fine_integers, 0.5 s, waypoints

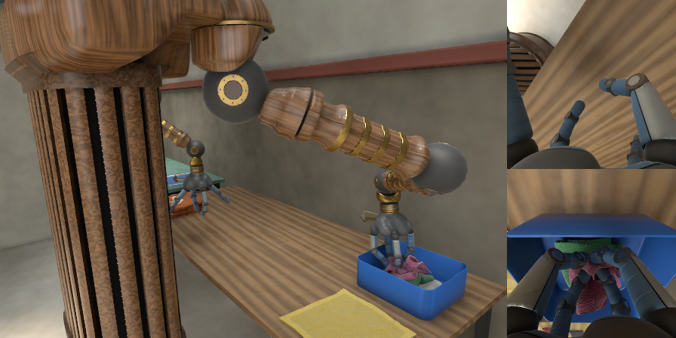R 705 -257 72, -1 -15 -99, 65 -76 10, 17, tips 0 -20 179, 16 -7 176, 6 16 176, -13 3 174. L 418 525 139, 0 0 -100, 14 99 0, 44, tips 0 32 179, 146 0 157, 0 -32 179, -144 0 159. Base. Camera -314 -770 649, 62 76 -22, 77 -64 -4
70494,-25673,7167,28239,10328,-912,1668,0,-2019,17887,1630,-722,17612,619,1609,17620,-1263,336,17439,41792,52501,13924,-2204,-31299,9,4372,0,3172,17869,14569,22,15721,-8,-3160,17871,-14415,-8,15931,0,0,0

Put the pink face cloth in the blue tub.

70438,-25583,7344,28579,10481,-717,2774,0,-2427,17888,2379,80,17935,-94,2382,17950,-2428,-54,17965,41795,52508,13924,-2204,-31299,16,4387,0,3182,17869,14549,24,15750,-8,-3172,17867,-14646,-10,15710,-1,2,-1
